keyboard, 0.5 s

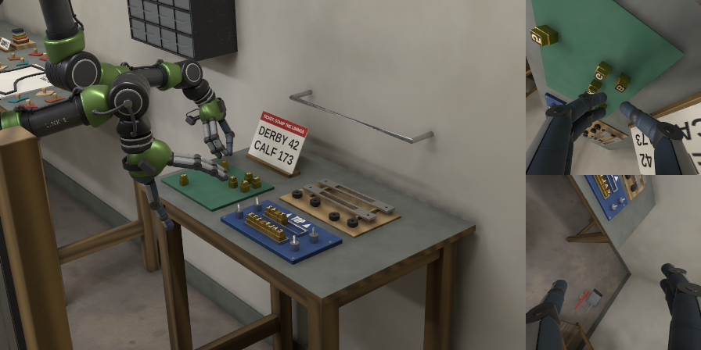R -162 659 1376, 67 74 6, 74 -67 7, 126, tips 0 -75 146, 12 74 147, -12 74 147. L -139 826 2016, 28 86 -42, 49 25 83, 18, tips 0 18 145, 12 -17 146, -12 -17 146. Base. Camera 888, -2 41 91, 100 4 0

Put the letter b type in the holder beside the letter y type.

L> f2
